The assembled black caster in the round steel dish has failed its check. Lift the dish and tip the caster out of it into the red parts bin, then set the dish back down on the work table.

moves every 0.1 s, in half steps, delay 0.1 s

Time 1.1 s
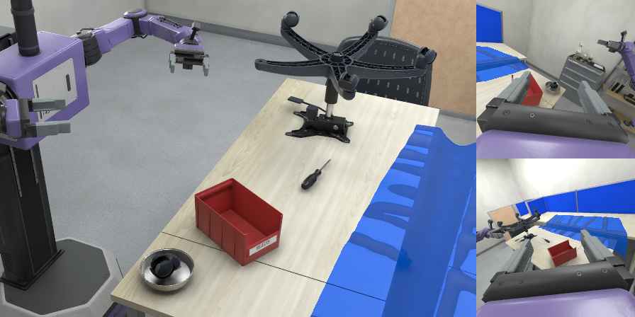C533 R411675554594507533533504406094e297725556 L473702676509507401401488490094e415709795

hold
R500504500 L500504500
R500516500e500518500 L500518500e500518500
R500536500e500536500 L500536500e500536500
R500554500e498552501 L500552500e500550500
R500562500e497556502 L500560500e500552500
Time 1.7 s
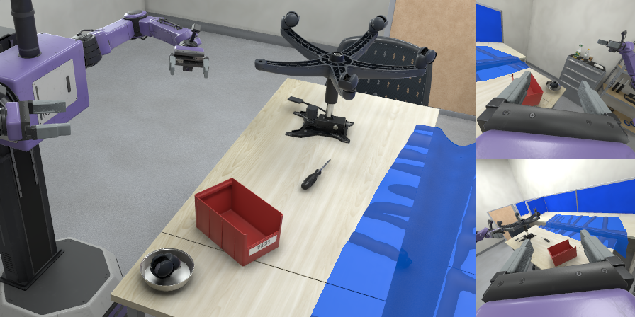C533 R411678554594507533533504406094e297727556 L473705676509507401401488490094e415711795

R500560500e497556502 L500560500e498552501
R500554500e498554501 L500556500e500552500
R500552500e500552500 L500552500e500552500
R500550500e502550499 L500550500e500552500
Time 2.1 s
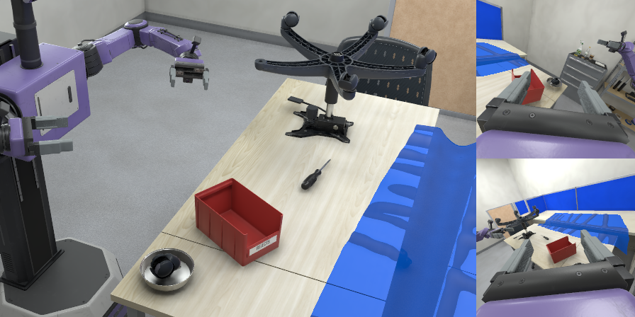C533 R411689554594507533533505406094e296737556 L473715676509507401401488490094e415720795

R500546500e502550499 L500546500e500552500
R500536500e505542497 L500536500e502548499
Le502532499
hold
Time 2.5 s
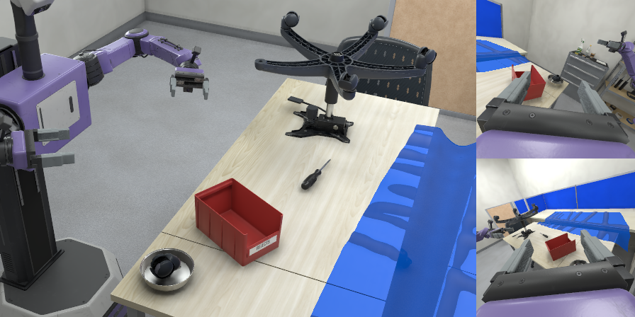C533 R411697554594507533533504406094e297746556 L473723676509507401401488490094e415729795

hold
hold
hold
hold
R510520508496502505460
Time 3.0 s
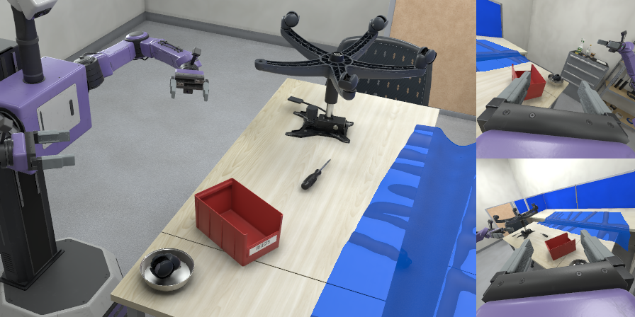C533 R411698554594507533533504406094e297747555 L473724676509507401401488490094e415731795

R522542514491502511460
R541574525484504519460
R555596535477506523476
R564612543473508528500
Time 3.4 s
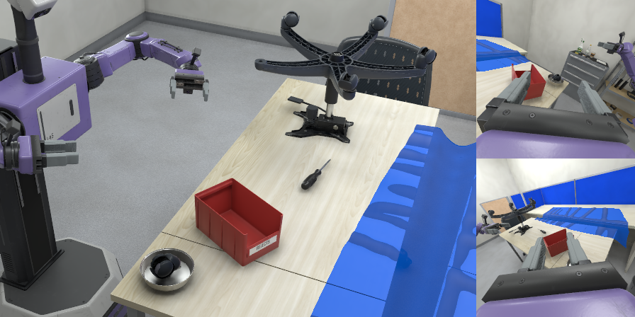C533 R414704556594513531532502405042e297746555 L473724676509507401401488490094e415731795

R565614548472508529500
R566614549471508532500
R564612551473508531500
R565612548473508531500
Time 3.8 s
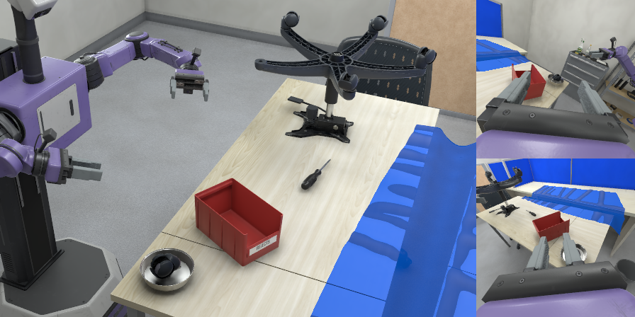C533 R426723564591534523528491404031e300741553 L473724676509507401401488490094e415731795

R563612546473508531500
R563614542473508531500
R562616537471508532500
R562618530472508529500
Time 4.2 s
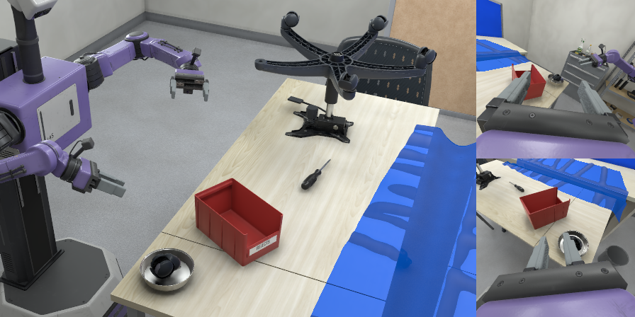C533 R437743572583554512526481405031e311731548 L473724676509507401401488490094e415731795

R562620523472508529500
R558622511472508529500
R553620500473508531500e622468508
R544602489477508526500
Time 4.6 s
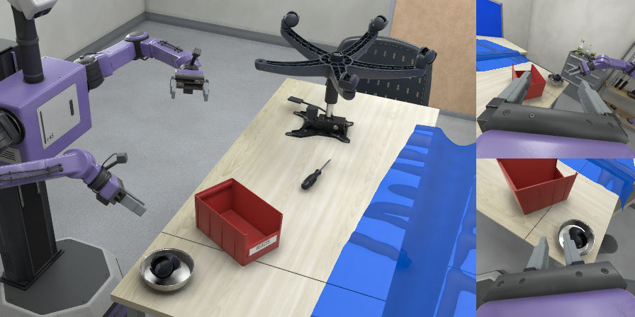C533 R448764577572569498527470409031e331721546 L473724676509507401401488490094e415731795

R531576486482506520500
R516542489
hold
hold
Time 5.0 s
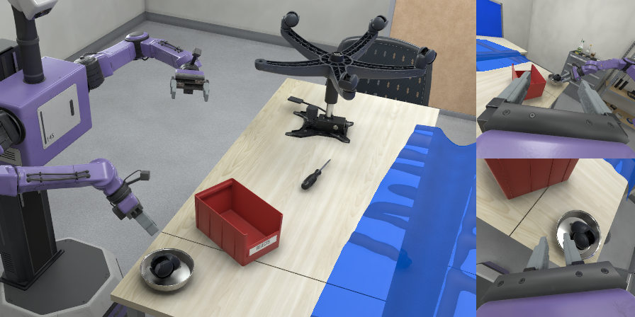C533 R455780575562577488528463412031e346718548 L473724676509507401401488490094e415731795

hold
hold
R513532486
R526562475
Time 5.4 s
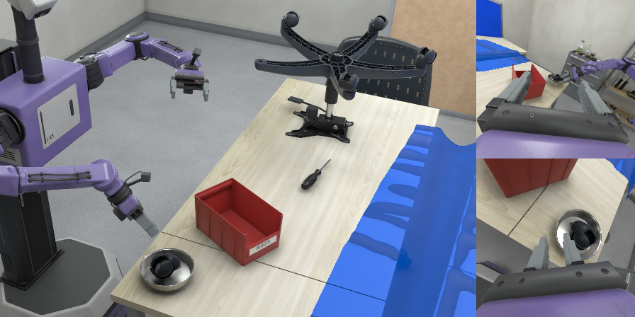C533 R455780575562577487528463412031e346718548 L473724676509507401401488490094e415731795

R533584470
R534580472
R525564480
R520548486
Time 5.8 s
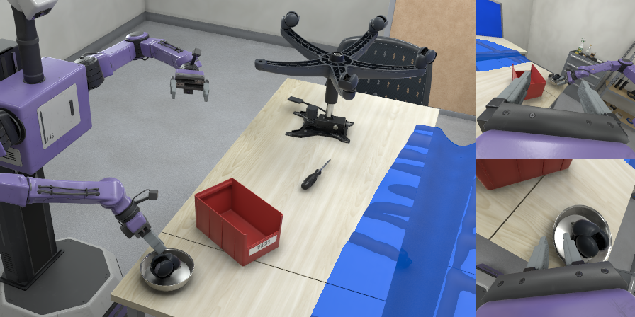C533 R460793570562578487528463412031e351722549 L473724676509507401401488490094e415731795

R512528492
hold
hold
hold
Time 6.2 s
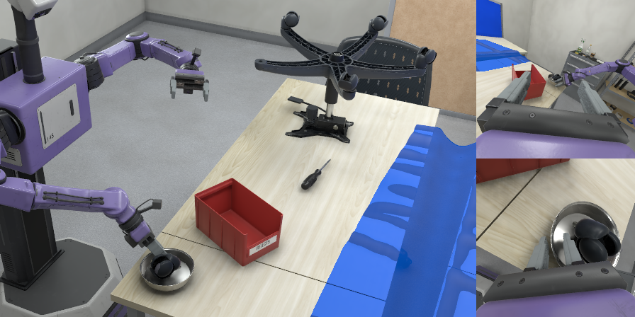C533 R462798568562577487528463412031e355725549 L473724676509507401401488490094e415731795

R498498501500500500470
hold
R500500500
hold
R499498498
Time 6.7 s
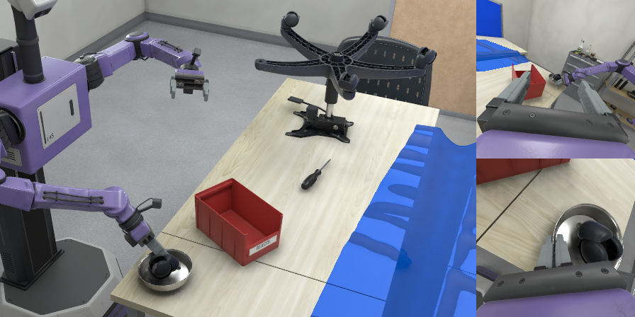C533 R462798569562577487528463412008e355724549 L473724676509507401401488490094e415731795

R499472498
R500442500
R503406508499498498500
R504392519497494499500
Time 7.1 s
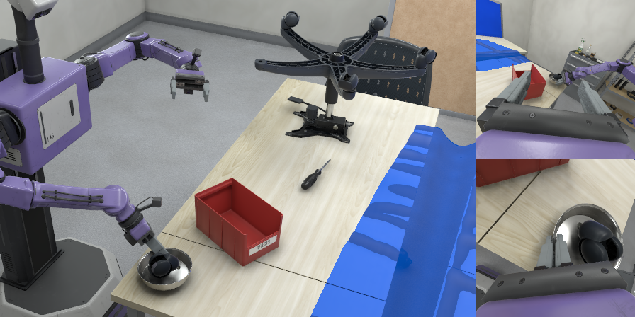C533 R462795568562578488528464411008e354723549 L473724676509507401401488490094e415731795

R512392538497488499500
R519404552497484499500
R516436545
R510466525
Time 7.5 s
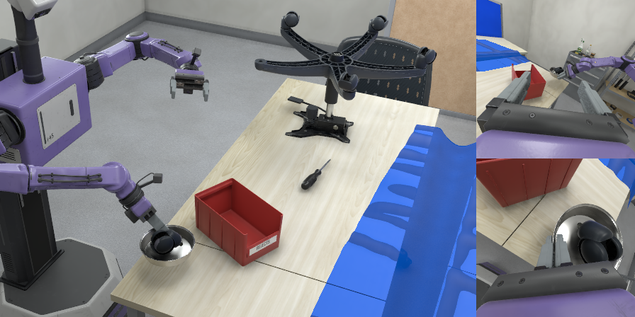C533 R464777574562578491533464413008e353716550 L473724676509507401401488490094e415731795

hold
R500496500
hold
R501496504
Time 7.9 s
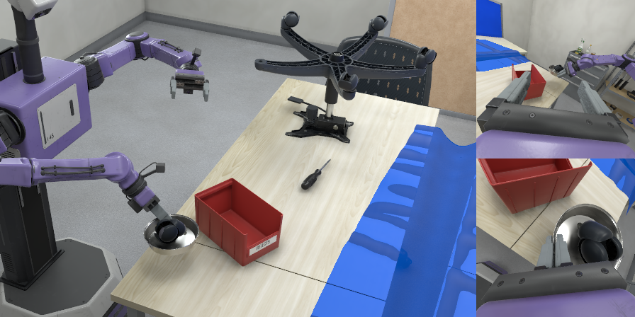C533 R465773577562578492535464414008e354714551 L473724676509507401401488490094e415731795

R505486518496496498500
R514474539496490498500
R527462571497482499500e537486518
R538454598498474501500
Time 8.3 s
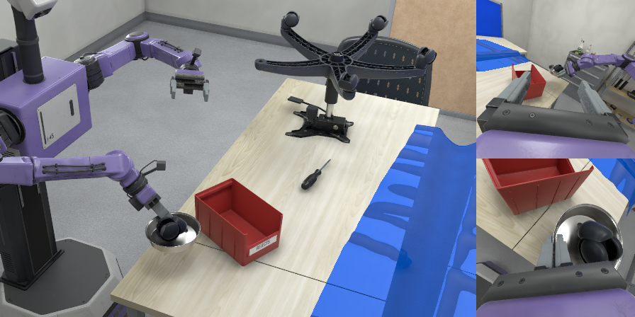C533 R466772580563578493537463415008e355713552 L473724676509507401401488490094e415731795

R547452618503470501500
R551450623509468499500
R550450621519470496500
R549450617529470497500
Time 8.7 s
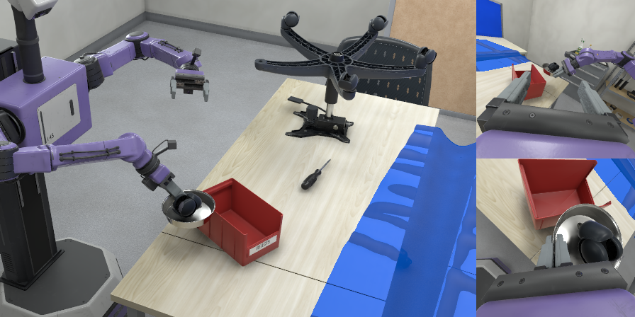C533 R474764598562578506551465421008e366711557 L473724676509507401401488490094e415731795

R548450608535472498500
R546454602538472498500
R546456595539474500500
R545460586539478500500
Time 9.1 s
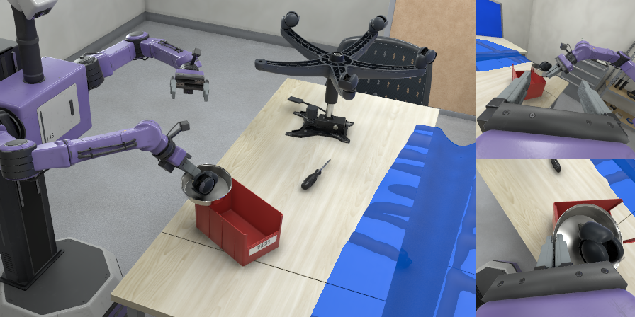C533 R483756618558575532565480427008e375714563 L473724676509507401401488490094e415731795

R543462577542480500500
R543464565543484502500
R539466549544486504500
R534468532545490505500
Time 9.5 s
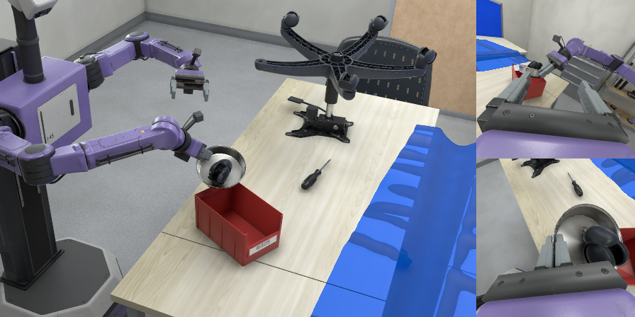C533 R491750633551564557575499434008e385722569 L473724676509507401401488490094e415731795

R525470512545494505500
R520472494546498507500
R514472478546500507500
R509474467546500507500
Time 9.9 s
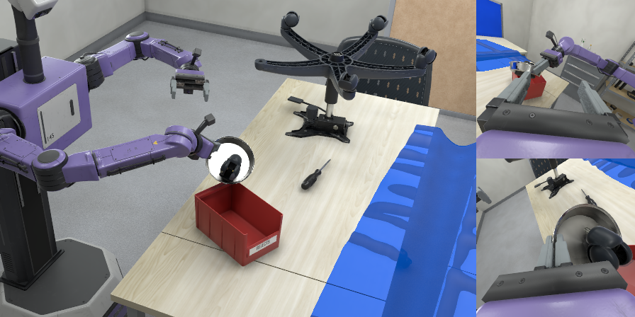C533 R496745637545548575578520440008e390730574 L473724676509507401401488490094e415731795

R505476462546500507500
R506480459546500507500
R508482458546500507500
R508484455546502507500
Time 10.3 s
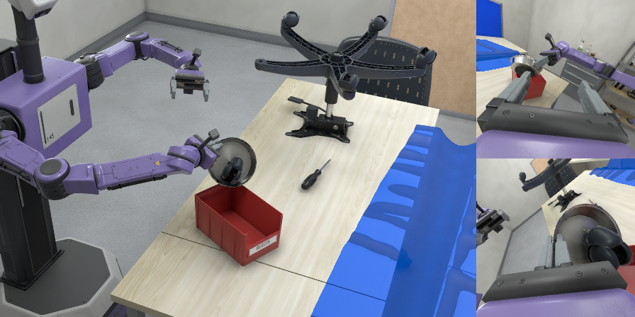C533 R497741630543527586576540449008e390737575 L473724676509507401401488490094e415731795

R509486453546502507500
R509488450546502507500
R509492450546500507500
R510494452545500508500
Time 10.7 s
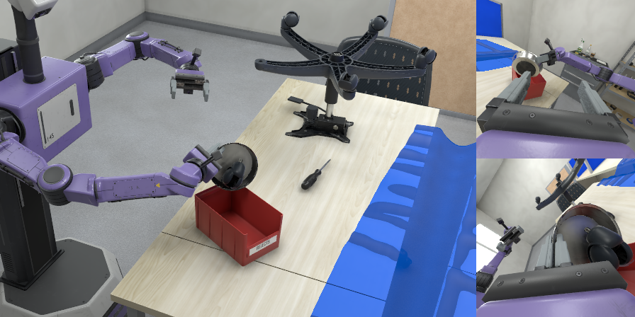C533 R499739622543504590573557463008e391743577 L473724676509507401401488490094e415731795

R508498455542500508500
R507498461536500507500
R503500473524500503500
hold
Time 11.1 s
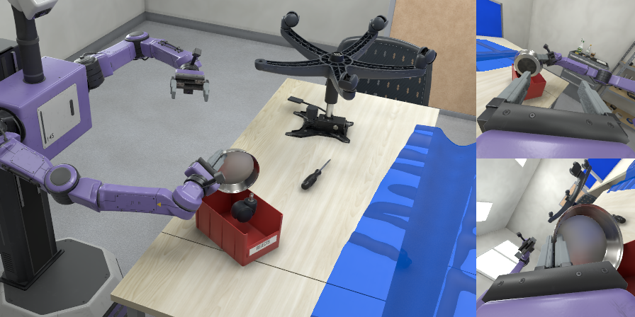C533 R500738614543483589570568479008e394746582 L473724676509507401401488490094e415731795

hold
R498498501502500499500
R498498501
hold
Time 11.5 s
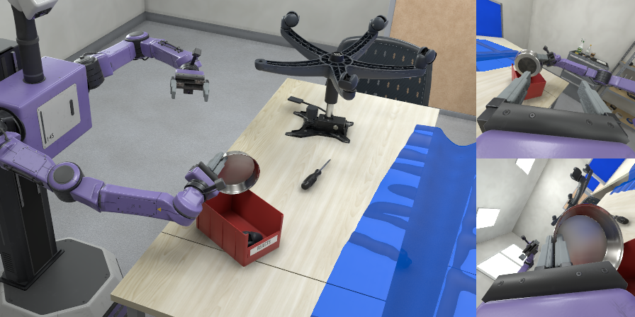C533 R501738612543479588570569482008e395746584 L473724676509507401401488490094e415731795

R498498501502500499500
hold
hold
hold
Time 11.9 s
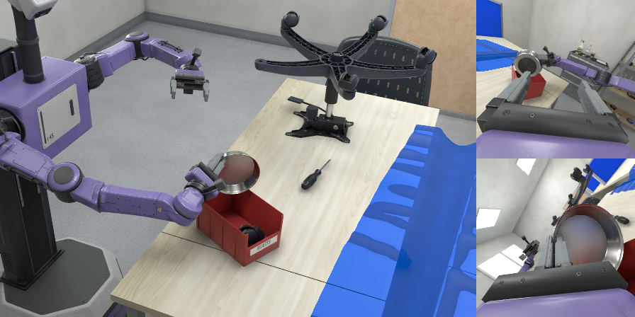C533 R501739612543478587570569482008e395746584 L473724676509507401401488490094e415731795

hold
hold
hold
hold
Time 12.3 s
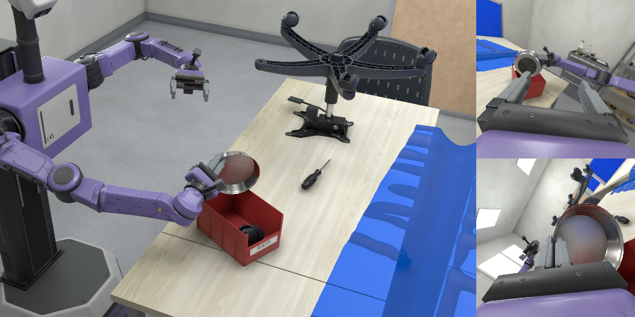C533 R501739612543478587570569482008e395746584 L473724676509507401401488490094e415731795

hold
hold
hold
hold
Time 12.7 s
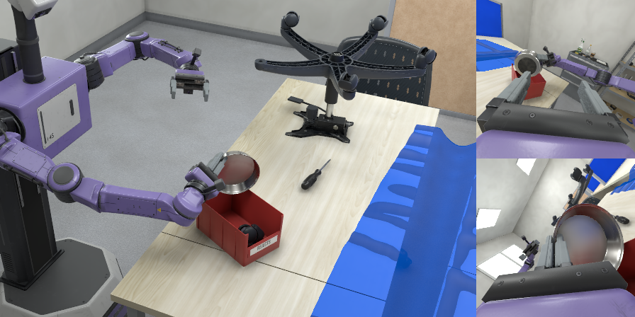C533 R501739612543478587570569482008e395746584 L473724676509507401401488490094e415731795

hold
hold
hold
R498494508493500497500
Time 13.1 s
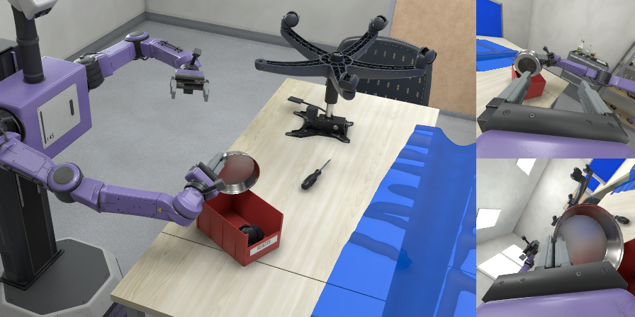C533 R501739612543478587570569482008e395746584 L473724676509507401401488490094e415731795

R495492518485500496500
R493490532474502494500
R490490541465504492500
R486492539459506490500
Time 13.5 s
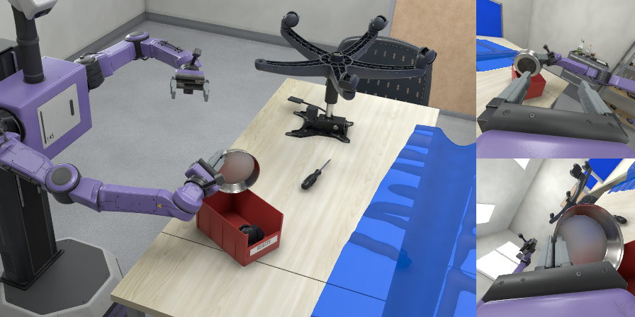C533 R500738615543485589571567477008e394746582 L473724676509507401401488490094e415731795

R480496531457508491500
R469500512457510491500
R461504496455510492500
R452508477457512493500
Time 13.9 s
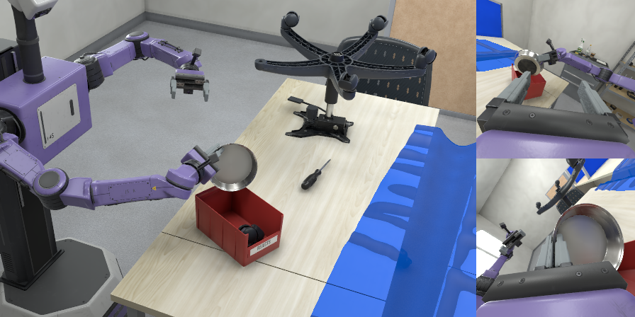C533 R498737621547506588572555457008e388743572 L473724676509507401401488490094e415731795

R448514463457514493500
R442520448458514495500
R440528437458514495500
R437536427457516498500
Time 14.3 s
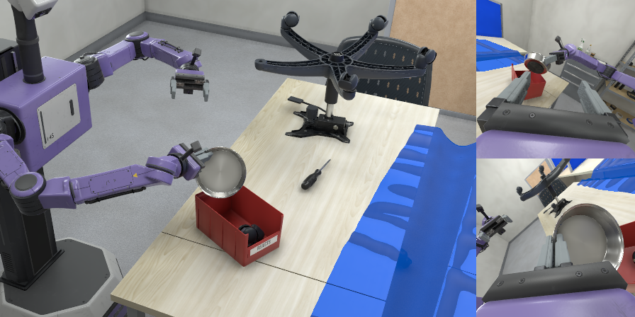C533 R489740615555527579569538438008e376739560 L473724676509507401401488490094e415731795

R435546421458516500500
R436554415457516501500
R437560412458516502500
R442564409456518503500
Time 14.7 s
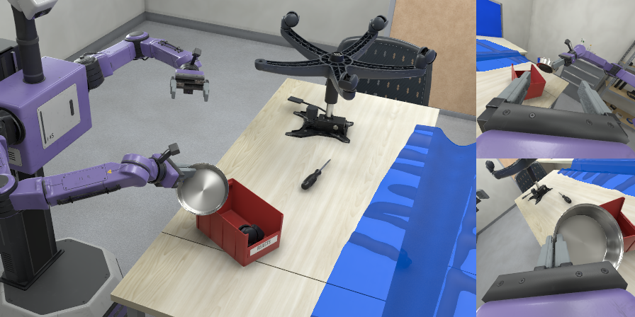C533 R478748602563545563562520424008e361734551 L473724676509507401401488490094e415731795

R444566408457518505500
R449564412459518507500
R454562415457516508500
R462562424458516510500
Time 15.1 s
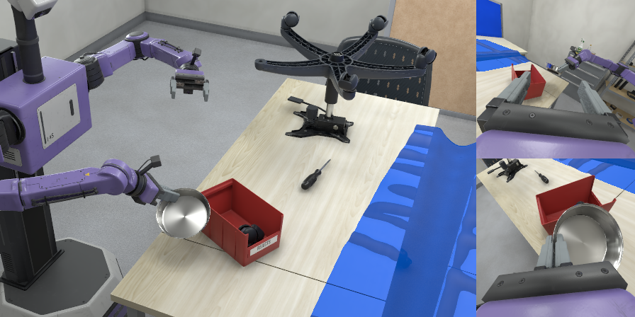C533 R468759586567561542552501415008e348731547 L473724676509507401401488490094e415731795

R469562431456516511500
R477564443456516511500
R484566453456514511500
R497574468457516512500
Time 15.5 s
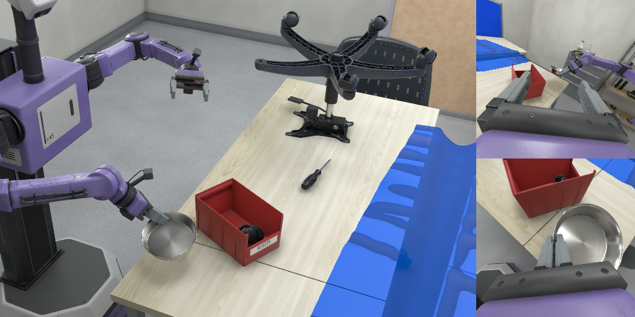C533 R461771574566573518544482412008e343729546 L473724676509507401401488490094e415731795

R506584481463514513500
R512596492474512508500
R509598496486508505500
R504586499
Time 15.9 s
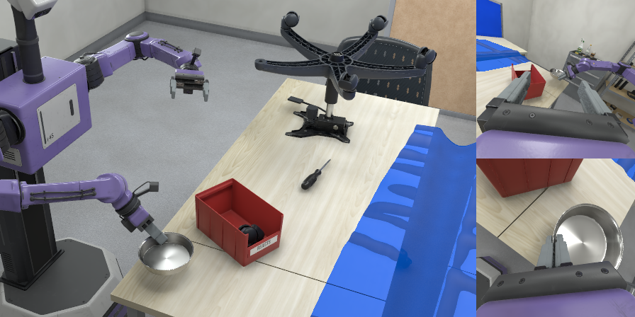C533 R462785569561580496539466414008e349729547 L473724676509507401401488490094e415731795

R502564499
R500538500
hold
hold
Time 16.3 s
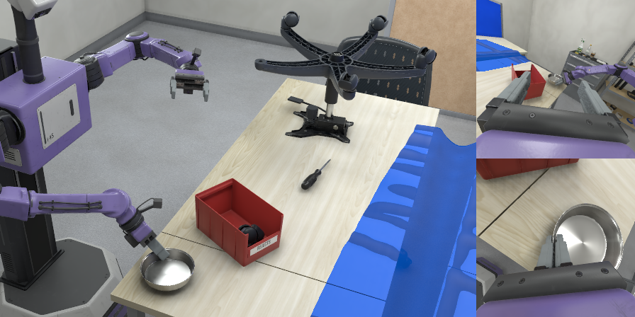C533 R462798569560580494537465414008e352733548 L473724676509507401401488490094e415731795

R498502501500500500500
hold
R500502500500500500540
R498500501498500501540
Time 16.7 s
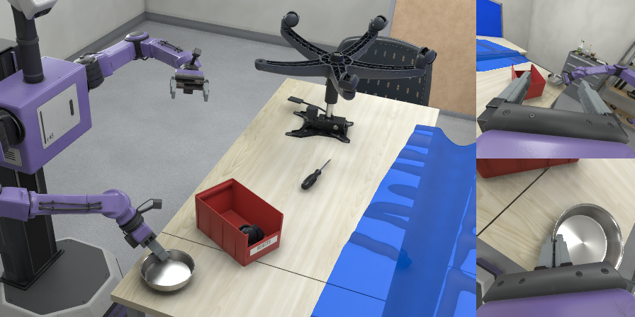C533 R462798569560579493537464414008e352733548 L473724676509507401401488490094e415731795

R497496502498500501539
R493480505
R487464509
R477434516
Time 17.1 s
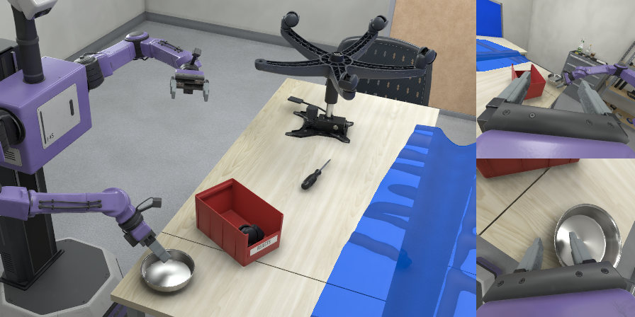C533 R461797569560580493537464414052e351732548 L473724676509507401401488490094e415731795

R467408523
R463388523
R464386522
R472404519501500502500
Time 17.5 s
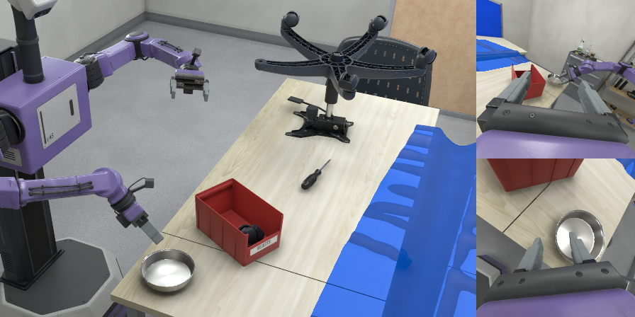C533 R456781573560579492537464414052e346727547 L473724676509507401401488490094e415731795

R480428514
R490460507
R497482502
hold
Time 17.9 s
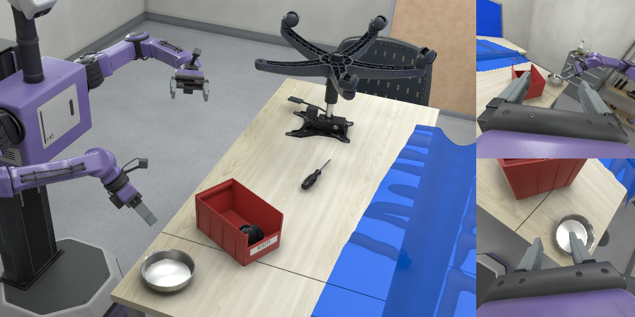C533 R453769575560580493537464414052e343723546 L473724676509507401401488490094e415731795

hold
hold
hold
hold
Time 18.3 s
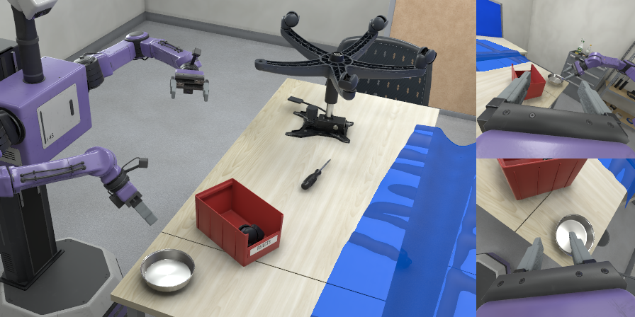C533 R453769575560580493537464414052e343723547 L473724676509507401401488490094e415731795

hold
hold
hold
hold
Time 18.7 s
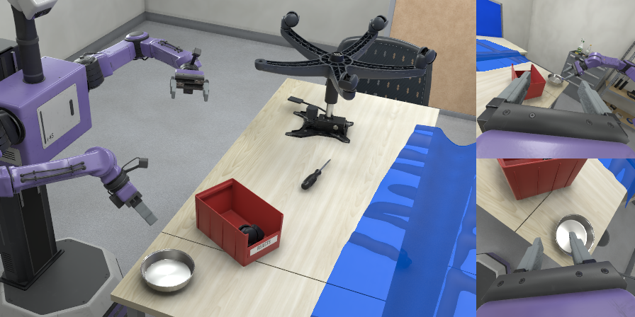C533 R453769575560580493537464414052e343723547 L473724676509507401401488490094e415731795

hold
hold
hold
hold
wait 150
done
